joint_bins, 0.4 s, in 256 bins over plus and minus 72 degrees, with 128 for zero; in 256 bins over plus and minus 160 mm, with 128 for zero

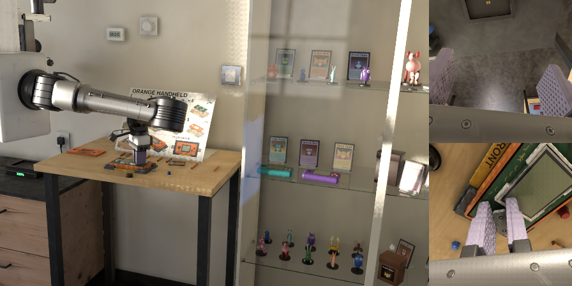R joints 75 64 -94 130 -106 81 92, 376 -273 40, 0 0 -100, 42 91 0, 16. L joints -19 111 23 113 110 -84 30, 412 443 262, 0 0 -100, 0 -100 0, 94. Torso joints 428. Base. Camera -774 -1432 527, 79 56 -25, 58 -81 3

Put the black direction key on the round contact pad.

129 129 128 128 129 129 128 83 128 128 128 128 128 128 128 255 128 128 128 128
